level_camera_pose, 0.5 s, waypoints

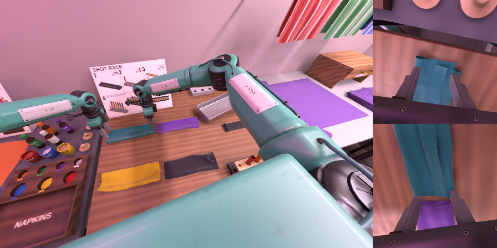R -200 554 465, 2 98 -19, -26 19 95, 50. L -432 554 395, 7 99 -16, -27 17 95, 50. Base. Camera 1418, 0 77 64, 100 0 0
R450638366502598481474519595050 L392639349507599484473517595050 B500500500

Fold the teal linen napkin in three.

R450639366504597476473524593050 L392639349508598480473522594050
